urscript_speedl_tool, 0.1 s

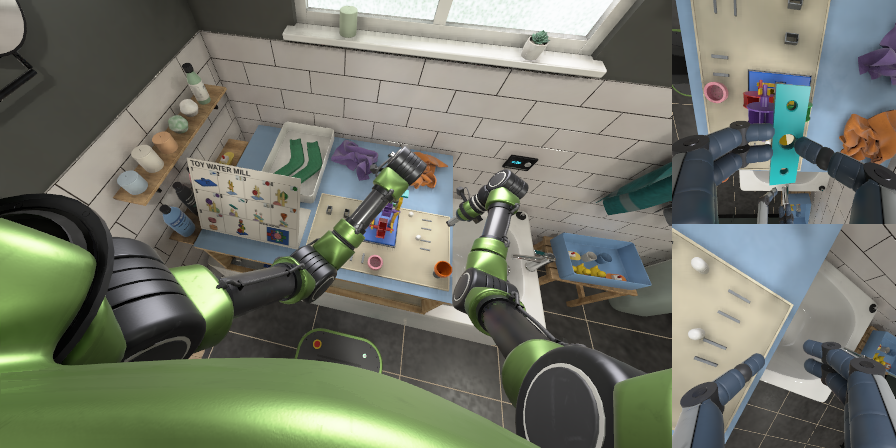R 455 801 450, 18 96 22, 90 -25 36, 42, tips 0 -30 145, 12 29 146, -12 29 147. L 184 687 493, 0 100 6, 22 -6 97, 19, tips 0 19 128, 12 -17 130, -12 -18 130. Base. Camera 928, 0 88 48, 100 0 0

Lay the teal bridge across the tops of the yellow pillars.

speedl(in_tool([0.000, 0.000, 0.000, 0.00, 0.00, 0.00]), a=5) # right
rq_move(171) # right
set_thumb([0.000, 0.000, 0.000]) # right
set_index([0.000, 0.000, 0.000]) # right
set_middle([0.000, 0.000, 0.000]) # right
speedl(in_tool([-0.002, -0.005, 0.015, -0.21, 0.00, -0.01]), a=5) # left
rq_move(247) # left
set_thumb([0.000, 0.000, 0.000]) # left
set_index([0.000, 0.000, 0.000]) # left
set_middle([0.000, 0.000, 0.000]) # left
set_base([0.000, 0.000, 0.00])
